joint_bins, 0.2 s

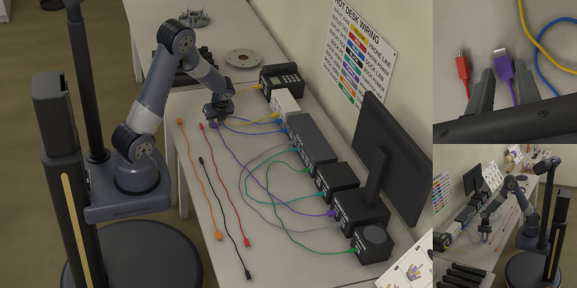R joints -25 35 103 28 40 -95, 403 234 21, -4 31 -95, 99 14 0, 27. Torso joints 383. Base. Camera -38 -1305 1280, 21 73 -65, 96 -26 2

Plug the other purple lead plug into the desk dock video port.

127 130 128 129 126 127 63 128 128 128 128
